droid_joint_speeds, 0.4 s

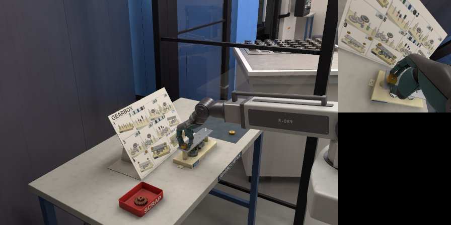R joints 3 82 51 -10 -47 18, 684 -37 99, -1 1 -100, 96 -27 -1, 23, tips 8 29 121, 25 66 123, 6 67 122, -8 28 68, -17 30 59. Torso joints 711. Base. Camera 22 999 778, 54 -75 -39, -82 -57 -3

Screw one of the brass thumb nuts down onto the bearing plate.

[-0.31, 0.03, 0.140, -0.93, -1.16, 2.39, 0.95, 0.009, 0.003, -0.002, 0.000, -0.003, -0.002, 0.000, 0.000, 0.000, 0.000, 0.001, -0.004, 0.000, 0.000, 0.000, 0.000, 0.000, 0.000, 0.000]
